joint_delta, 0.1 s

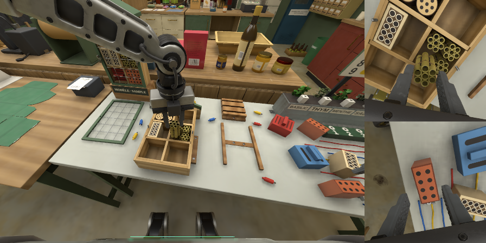R joints 105 121 -101 125 -95 96 -82, 206 -484 105, 0 0 -100, 100 -6 0, 49. L joints 125 12 -124 106 -60 60 85, 380 26 139, 0 0 -100, 16 -99 0, 35. Torso joints 392. Base. Head 0 49. Camera 118 0 442, 66 0 -75, 0 -100 0

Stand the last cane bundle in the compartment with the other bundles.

L497499498499498498500494 B500500500 E500500
